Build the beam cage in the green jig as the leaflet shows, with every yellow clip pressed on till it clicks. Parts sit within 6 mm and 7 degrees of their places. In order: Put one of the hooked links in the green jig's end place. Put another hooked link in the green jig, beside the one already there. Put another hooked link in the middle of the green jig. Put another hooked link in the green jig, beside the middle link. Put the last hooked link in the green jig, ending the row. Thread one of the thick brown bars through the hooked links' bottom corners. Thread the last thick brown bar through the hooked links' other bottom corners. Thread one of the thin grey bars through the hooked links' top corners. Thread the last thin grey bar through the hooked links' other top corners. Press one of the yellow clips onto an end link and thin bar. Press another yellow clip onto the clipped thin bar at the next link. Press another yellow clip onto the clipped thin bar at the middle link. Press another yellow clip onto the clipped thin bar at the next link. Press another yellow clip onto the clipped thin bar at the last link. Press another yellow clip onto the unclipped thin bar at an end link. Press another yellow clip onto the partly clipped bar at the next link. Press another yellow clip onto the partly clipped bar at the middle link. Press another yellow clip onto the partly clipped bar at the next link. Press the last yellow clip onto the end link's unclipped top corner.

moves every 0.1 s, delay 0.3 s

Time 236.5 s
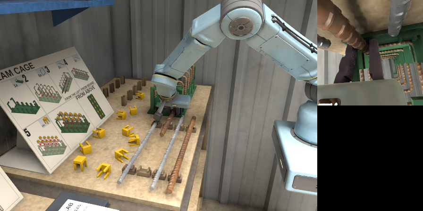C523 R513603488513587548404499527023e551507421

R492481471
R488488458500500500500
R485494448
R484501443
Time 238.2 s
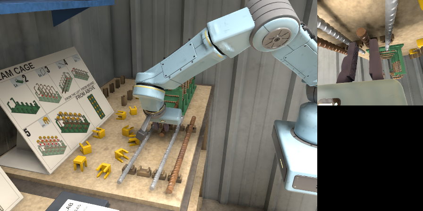C523 R501599444513587547404500526020e559511397

R501508499
hold
R500502500
R500500500500500500480
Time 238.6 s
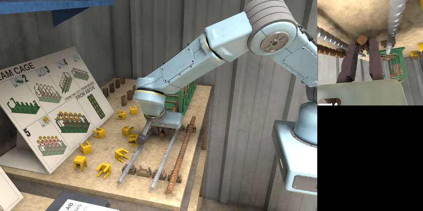C523 R501603444513587547404500526020e557513397

R500500500
hold
hold
hold
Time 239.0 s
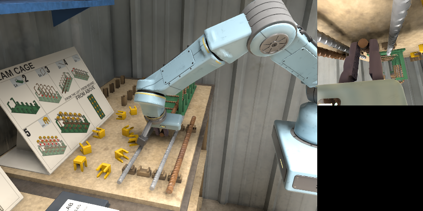C523 R501604444513587547404500526015e557513396

hold
R501500503
R502500507
R504500515
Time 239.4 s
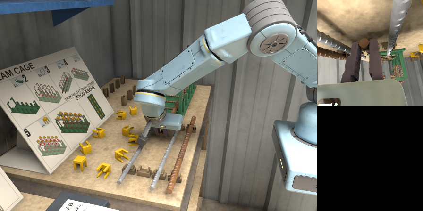C523 R501604444513587547404500526015e557513396

R505500520
R506500523
R506499524501501500500
R506497523e497494513
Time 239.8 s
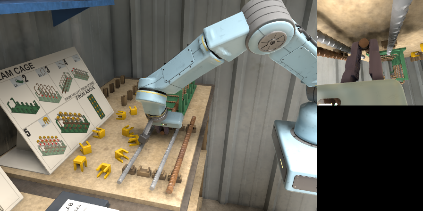C523 R503604450512587547403500526015e557512399

R505495521
R506496521
R506497521
R506497522
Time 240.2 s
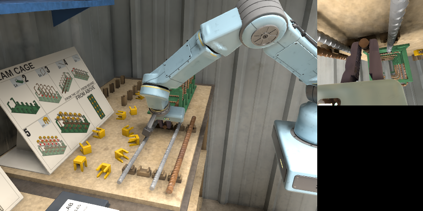C523 R505603460513587547404499527015e555509405

R506498522
R506502521
R506505519
R504504512
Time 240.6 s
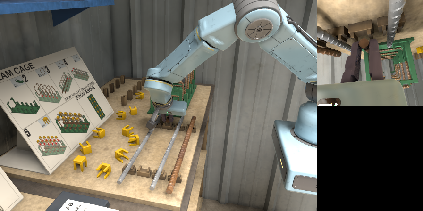C523 R508602470512587547404499527015e554507410

hold
hold
R502500507
R504500515
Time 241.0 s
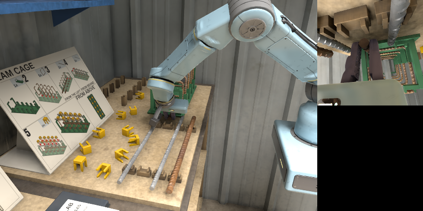C523 R509604475513587548404499527015e553508413

R504500518
R504500516
R504500515
R505500515
